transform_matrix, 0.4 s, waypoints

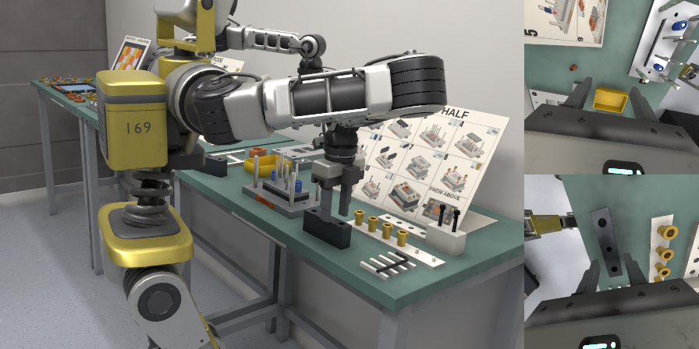R 329 -141 69, 0 0 -100, 96 27 0, 44. L 440 220 176, 0 0 -100, -98 -22 0, 68. Base. Camera -222 -1011 488, 38 87 -32, 92 -39 4
right matrix: -0.269 0.963 0.004 0.329 0.963 0.269 0.003 -0.141 0.002 0.005 -1.000 0.069; gripper: 0.044
left matrix: 0.221 -0.975 0.001 0.440 -0.975 -0.221 -0.004 0.220 0.004 0.000 -1.000 0.176; gripper: 0.068
base: 0.000 0.000 0.000

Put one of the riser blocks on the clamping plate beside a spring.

right matrix: -0.268 0.963 0.004 0.329 0.963 0.268 0.003 -0.140 0.002 0.005 -1.000 0.037
left matrix: 0.221 -0.975 0.003 0.441 -0.975 -0.221 -0.004 0.220 0.005 -0.002 -1.000 0.176
